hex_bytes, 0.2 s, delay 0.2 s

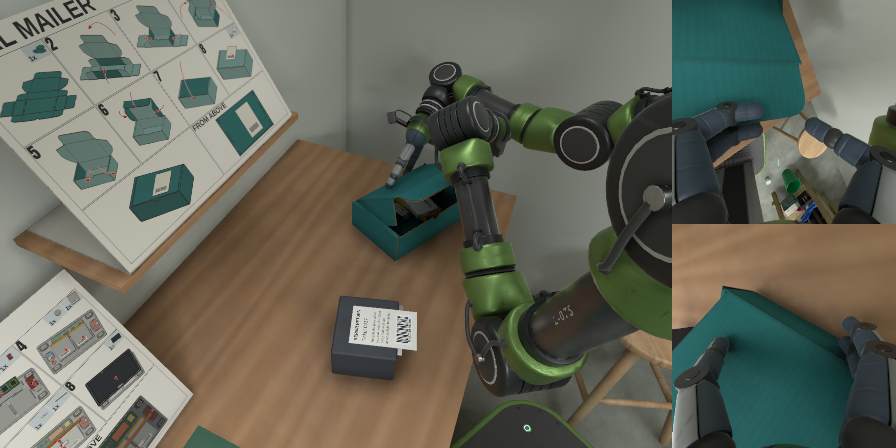R 135 647 822, -40 88 -27, 33 41 85, 125, tips 0 -72 145, 12 70 147, -12 70 147. L 281 551 726, 16 90 41, 80 -36 47, 41, tips 0 30 129, 12 -28 130, -12 -29 131. Camera 740, -1 70 71, 100 1 0

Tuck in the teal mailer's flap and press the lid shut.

7E88047FF8008008000348008008008008008008008008007CB7E4858803960885AB5800800800800800800800800800
